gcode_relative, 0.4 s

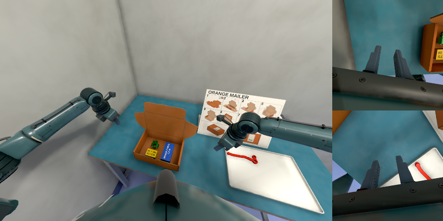R 407 -263 129, 14 16 -98, 71 -70 -1, 34. L 530 281 173, 25 -7 -97, -51 -86 -6, 28. Base. Head 0 42. Camera 113 0 629, 74 0 -67, 0 -100 0

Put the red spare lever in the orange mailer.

T1 G91 G1 X11.5 Y-107.3 Z-6.5 A-0.1 B0.2 C19.3 S34.5
